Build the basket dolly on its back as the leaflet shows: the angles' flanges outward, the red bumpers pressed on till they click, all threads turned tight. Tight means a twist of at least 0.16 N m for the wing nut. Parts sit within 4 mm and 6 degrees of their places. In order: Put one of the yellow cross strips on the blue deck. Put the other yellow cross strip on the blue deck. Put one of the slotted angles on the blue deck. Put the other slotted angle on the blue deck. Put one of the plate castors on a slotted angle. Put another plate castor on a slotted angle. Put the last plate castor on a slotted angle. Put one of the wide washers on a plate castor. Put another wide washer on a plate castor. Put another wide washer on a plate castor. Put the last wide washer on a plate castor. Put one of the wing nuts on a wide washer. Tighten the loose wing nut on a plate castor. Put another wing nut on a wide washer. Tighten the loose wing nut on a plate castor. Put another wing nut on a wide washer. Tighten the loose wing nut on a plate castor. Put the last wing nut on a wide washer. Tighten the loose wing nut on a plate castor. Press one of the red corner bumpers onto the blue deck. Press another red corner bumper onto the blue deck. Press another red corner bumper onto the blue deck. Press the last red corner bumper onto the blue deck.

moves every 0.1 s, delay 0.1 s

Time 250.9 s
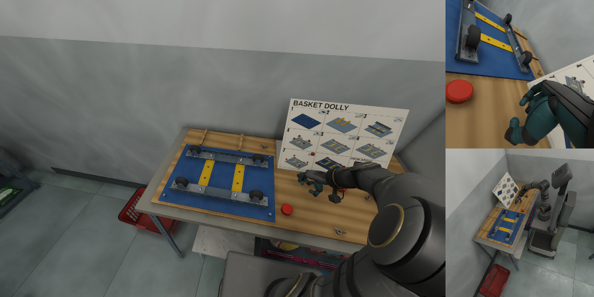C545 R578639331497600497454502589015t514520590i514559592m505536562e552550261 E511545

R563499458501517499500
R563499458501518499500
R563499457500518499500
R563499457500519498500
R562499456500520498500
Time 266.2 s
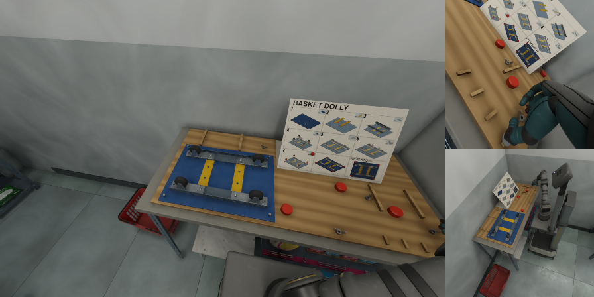C545 R665637287497600499500501600015t514520591i514559591m505536562e592572259 E511545

R515522494500512498500
R505514500500506498500
R501505501
hold
R500500501500500500500
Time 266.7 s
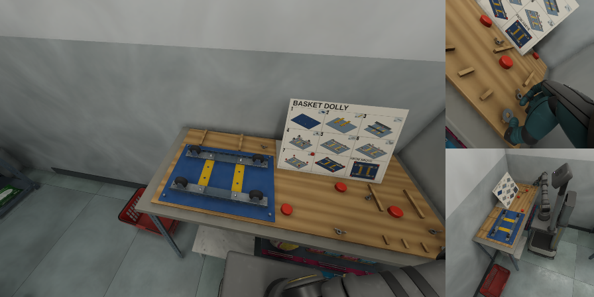C545 R671644284500600499515501599015t514520591i514559591m505536562e595576258 E511545

hold
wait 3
R499499501
R499500502
hold
hold
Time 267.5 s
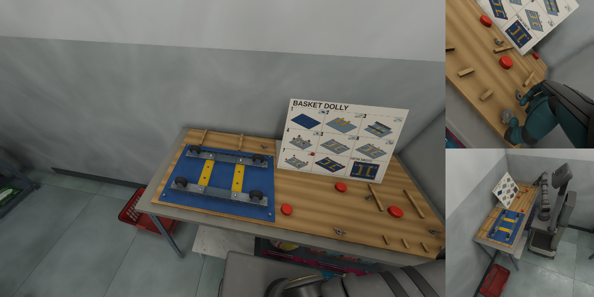C545 R671644285500600499515501599015t514520591i514559591m505536562e595576258 E511545

hold
R500508501
R500517502501500500500
R500520502
R500516501
hold
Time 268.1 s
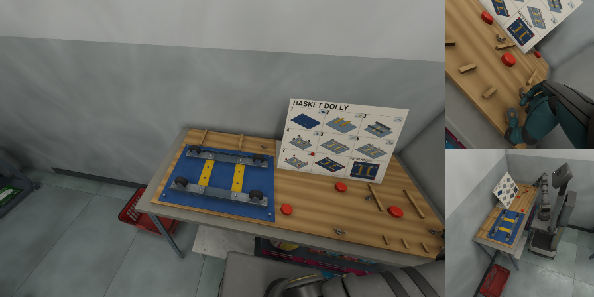C545 R671649285499600500515500599015t514520591i514559591m505536562e596578258 E511545

R499503501
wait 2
Rt500500499
Rt500503499i500498500
Rt500505500i500495501
hold
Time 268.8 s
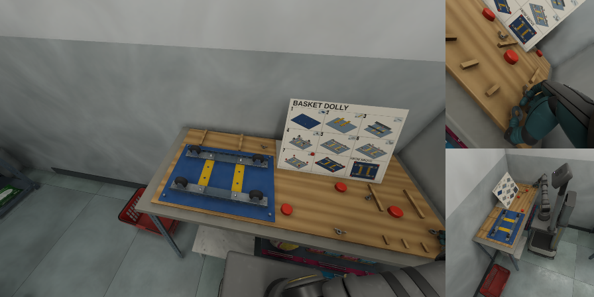C545 R671651285500600500515500599014t514520590i514558591m505536562e597578258 E511545

Ri501495500
Rt500498500i500498499
Rt500501499i501496498m500500499
Rt500503498i501495497m500500497
hold
Rt501505498i501494497m500500497
Ri501494498m500500497
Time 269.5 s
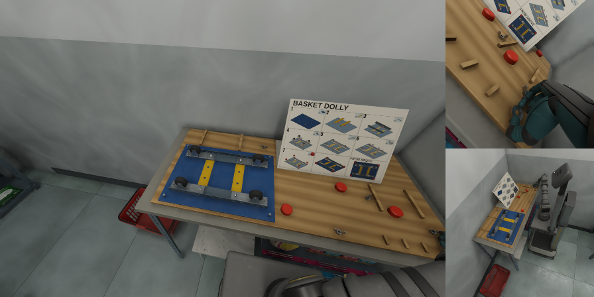C545 R671651285500600500515500599010t514523590i515555592m505536560e597578258 E511545

hold
Rm500500497
hold
hold
R500493500m500500498
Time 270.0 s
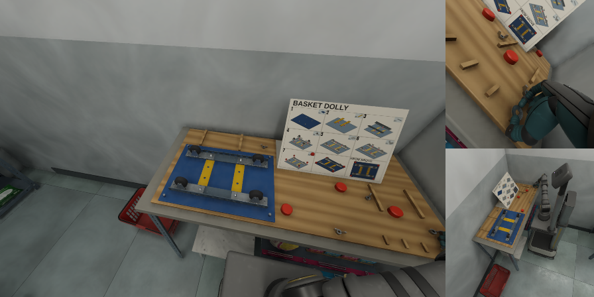C545 R671651285500600500515500599010t515523590i515555592m505536555e597578258 E511545

R499485502500501500500
R497475512500506499500
R493469525500511499500m500501499
R487468541500514500500
R481470552500515500500
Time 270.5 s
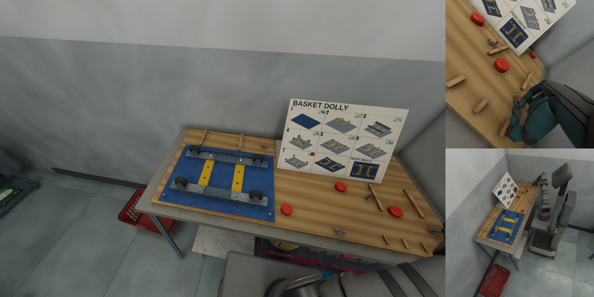C545 R670642291500600500523500597010t515523590i515555592m505537553e593574260 E511545

R476475559500515500500
R471478561500515500500
R468481560500514500500
R465482558500514500500
R462484556500514500500
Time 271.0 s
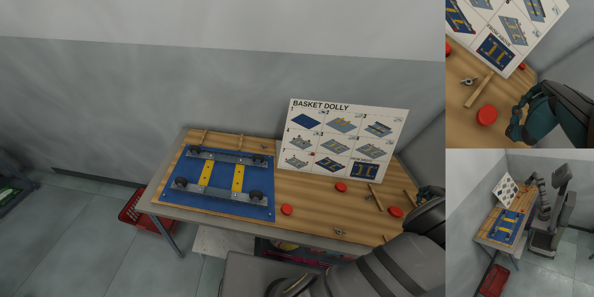C545 R658631316500600500545500589010t515523590i515555592m505537553e579563268 E511545

R458486555500514500500
R455487552501514499500
R452488549501514499500
R448489545500514500500
R445491542500514500500
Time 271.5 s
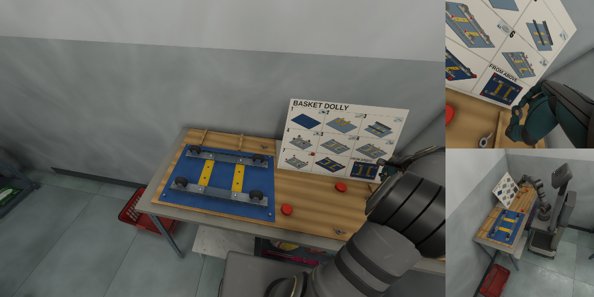C545 R639625340501600500563499577010t515523590i515555592m505537553e564557274 E511545

R441492538500514500500
R439493534500514500500
R436494528500514500500
R434495523500514500500e464498501
R432497517500514500500
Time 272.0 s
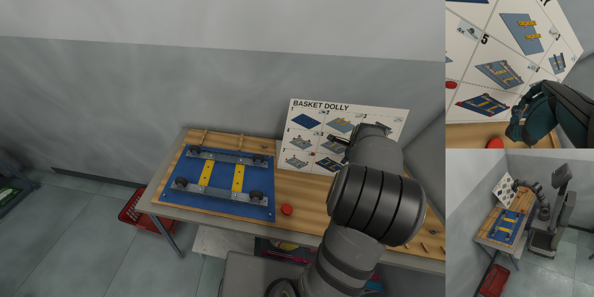C545 R612622355501600500578499562010t515523590i515555592m505537553e548555277 E511545

R430498513500514500500
R430500507500514500500
R430501502500513500500
R430503497500512500500
R431504493500512501500
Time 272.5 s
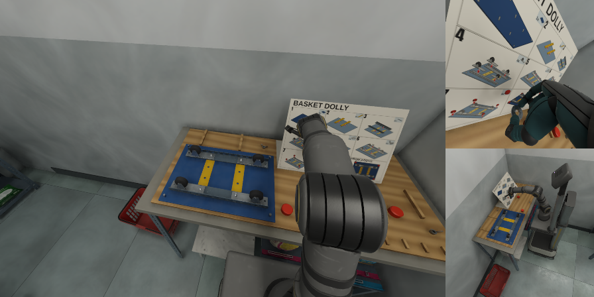C545 R581622359502600499590499544010t515523590i515555592m505537553e534554274 E511545

R432505488500512501500
R433506484500511501500
R434507481500511500500
R435509478499511500500
R436510475499510500500
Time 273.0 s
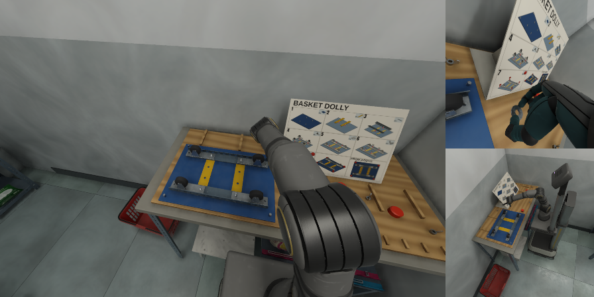C545 R550625353502600500596498528010t515523590i515555592m505537553e528553269 E511545

R438512472499510501500
R440514470500510501500
R442517468499510501500e478506493
R446522467499510500500
R452526469499510500500t499504499i501493497
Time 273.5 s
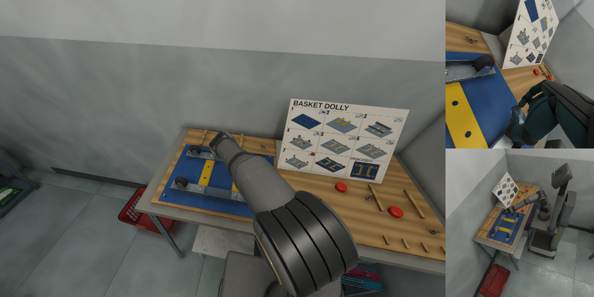C545 R522631340501600499599499512010t515523590i515555592m505537553e520555265 E511545

R467528477500508500500
R482527487500505501500
R494519495500503501500
hold
hold
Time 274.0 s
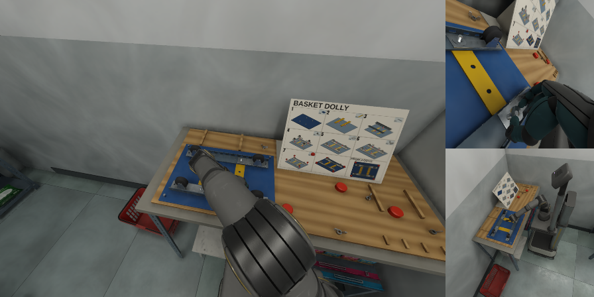C545 R511642332502600499600498503011t514522591i515554592m505537553e511559265 E511545

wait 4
R502499500
hold
hold
hold
R502501500501500501500
R502503500502500502500
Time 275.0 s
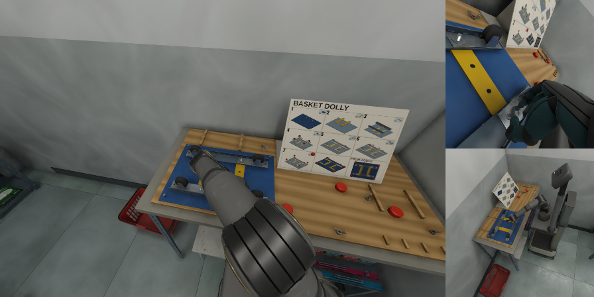C545 R511642332501600499600499503011t514522591i515554592m505537553e511559265 E511545

R503506500503500502500
R503508499504500502500t500506497i501495497
R503508500
R502508500
R501508500
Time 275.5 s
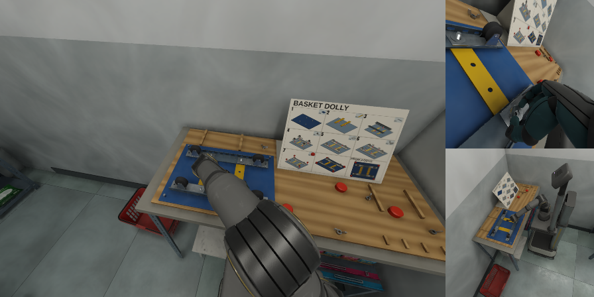C545 R511645332499600503600501503010t514523591i515554592m505537553e512558264 E511545

R501509500
R501506500
hold
hold
hold
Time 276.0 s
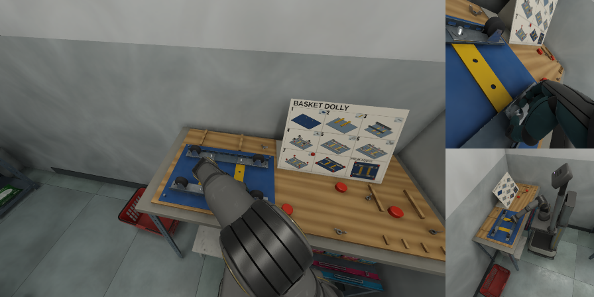C545 R511648331499600504600501503010t514523591i515554592m505537553e511559265 E511545

hold
Rt500503499i500497499
Rt500499500i500499500
Ri500501500
Rt500498500i500502500
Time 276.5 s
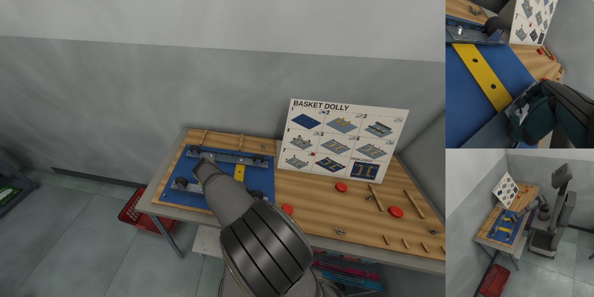C545 R511648331499600504600501503010t514523591i515554591m505537553e511559265 E511545

Rt500497500i500505500m500500501
Rt500498500m500499505
Ri499503500m500500505
Rm500500505
Rm500500505
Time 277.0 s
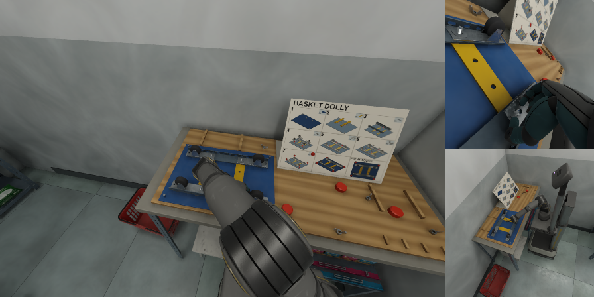C545 R511648331499600504600501503015t514520591i514558591m505537557e511559265 E511545

hold
R502492501
R502479501m500500501
R504467507500497500500
R509462517500492500500
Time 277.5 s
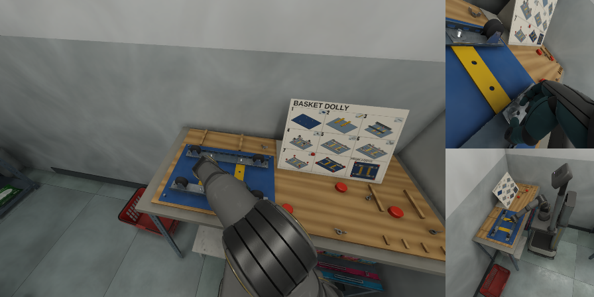C545 R512645332499600504600501503015t514520591i514559591m505537562e512558264 E511545

R516466531499487500500
R525475546499482500500
R531484557499478500500
R535491562500476499500
R536495563500476499500
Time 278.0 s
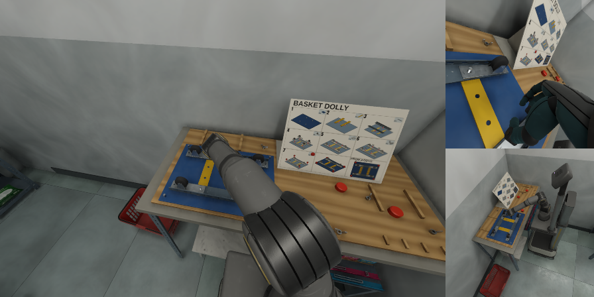C545 R519632346498600502597502523015t514520591i514559591m505537562e517556267 E511545

R537497563500476499500
R538498563500475500500
R538500563500475500500
R538502563501475500500
R538506563501474499500
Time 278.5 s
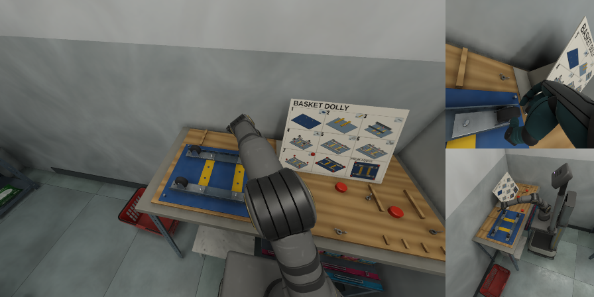C545 R535630374498600499582502558015t514520591i514559591m505537562e520562281 E511545

R536513559501474499500
R533524551501475500500
R524531538501480500500
R515533522501486500500
R506527509
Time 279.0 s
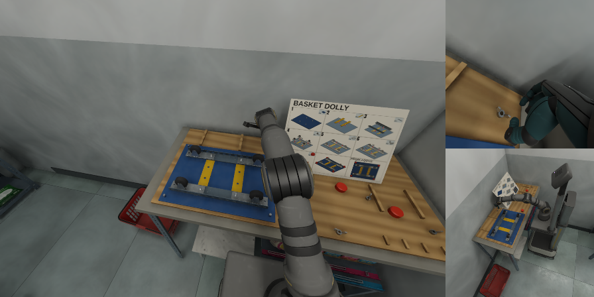C545 R550637398500600499555501584015t514520591i514559591m505537562e531572299 E511545

R501516502
hold
hold
hold
hold
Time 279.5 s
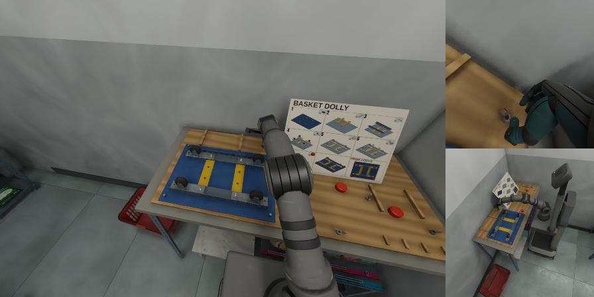C545 R551644401500600500550500587015t514520591i514559591m505537562e532575302 E511545

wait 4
R501509499500496501500t500501500i500499500
R501518499500494501500t501504499i501497499m500500499
R501521499500494500500t500501500i500499500m500500501
R501516500t500503499i500497499m500500499
R500508500t500500501i500500501m500500501
Rt500501500i500498500m500500499
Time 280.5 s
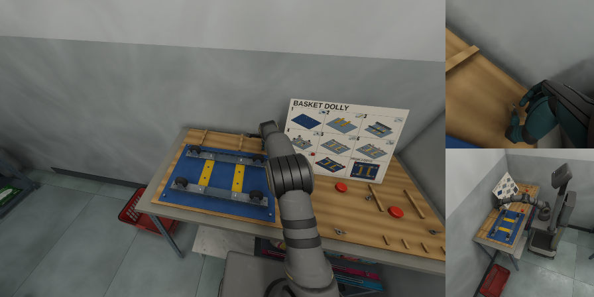C545 R551650400500600500544500590012t514522590i514557591m505537562e534576303 E511545

Rt500499500i500501500m500500501
R501500500t500499500
Ri500501500
Rt500502500i500498500
Rt500505500i500496501
Ri500496501
Ri501495500
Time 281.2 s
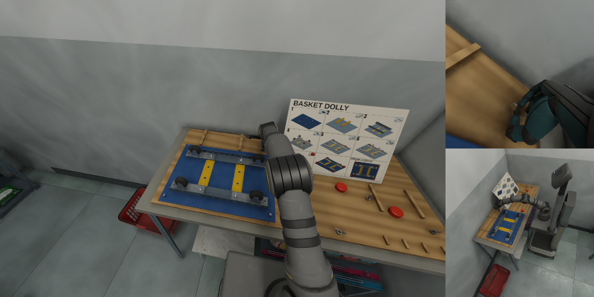C545 R551651401500600500544500590009t514524590i514555591m505537563e534577303 E511545

Ri501495500
Ri501495500
Rt500498499i500499499
Rt501501498i500497497m500500498
Rt501502498i500498498m500500497
